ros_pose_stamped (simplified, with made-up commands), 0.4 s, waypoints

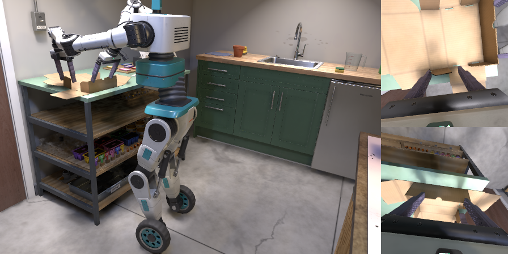R 410 10 929, 48 -6 -88, 13 99 0, 128. L 591 85 912, -4 -16 -99, -99 13 2, 86. Base. Camera -658 1364 1307, 33 -87 -37, -93 -37 5
right_pose: {position: {x: 0.4104, y: 0.0105, z: 0.9293}, orientation: {x: 0.064, y: 0.966, z: -0.015, w: 0.248}}
right_gripper: {position: 0.1278}
left_pose: {position: {x: 0.5915, y: 0.0854, z: 0.9119}, orientation: {x: 0.658, y: -0.748, z: 0.046, w: 0.069}}
left_gripper: {position: 0.0864}
base: {forward: 0.0000, left: 0.0000, turn_left: 0.000}

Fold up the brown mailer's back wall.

right_pose: {position: {x: 0.4112, y: 0.0098, z: 0.9227}, orientation: {x: 0.064, y: 0.968, z: -0.015, w: 0.242}}
right_gripper: {position: 0.1279}
left_pose: {position: {x: 0.5605, y: 0.0899, z: 0.9303}, orientation: {x: 0.659, y: -0.744, z: 0.041, w: 0.098}}
left_gripper: {position: 0.0819}
base: {forward: -0.0001, left: 0.0000, turn_left: 0.000}
